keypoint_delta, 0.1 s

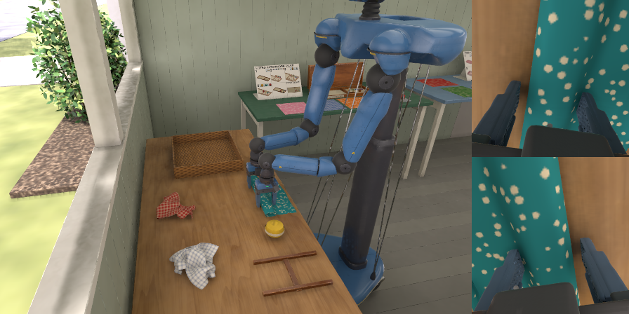R 90 909 1382, 0 100 0, -98 0 -20, 65. L 124 909 1224, 0 100 0, 98 0 20, 65. Base. Camera 929, -1 48 88, 100 2 0

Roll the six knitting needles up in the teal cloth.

R500503500500501500500500500 L500504500500499500500499500 B500500500
